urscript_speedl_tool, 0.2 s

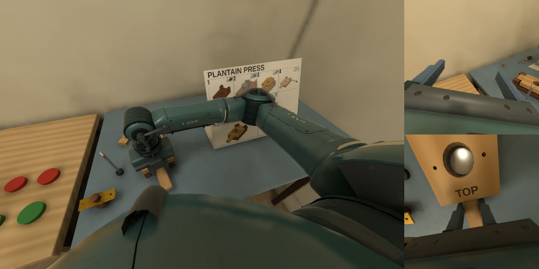R -141 415 215, -1 100 0, 87 1 49, 32. L -551 187 175, 17 7 98, 94 29 -19, 110. Base. Head -18 48. Camera 464, 0 74 67, 100 0 0

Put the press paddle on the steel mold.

speedl(in_tool([0.003, -0.002, 0.017, -0.02, 0.00, 0.00]), a=5) # right
rq_move(255) # right
speedl(in_tool([0.000, 0.000, 0.000, 0.00, 0.00, 0.00]), a=5) # left
rq_move(0) # left
set_base([0.000, 0.000, 0.00])
set_head([0.00, 0.00])
